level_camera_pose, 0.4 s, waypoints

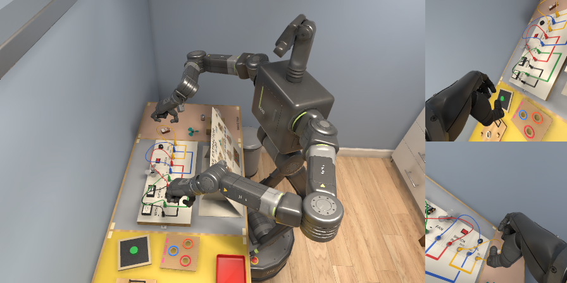R -179 881 999, 1 100 7, -100 1 4, 24, tips 16 20 107, 16 75 107, 6 43 75, -10 40 66, -21 39 60. L -84 868 571, -15 98 -14, 86 6 -50, 9, tips 18 -30 106, 18 -64 108, 6 -44 74, -10 -40 66, -21 -39 59. Base. Camera 1118, 2 70 71, 100 -4 0
R455720500501600507400501504024t500500500i500500500m500500500r500500500l500500500 L479717393485598486586506450009t500500500i500500500m500500500r500500500l500500500 B500500500

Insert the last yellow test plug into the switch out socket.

R455710500502600504400502505024m500500501 Lt500501501m500500501
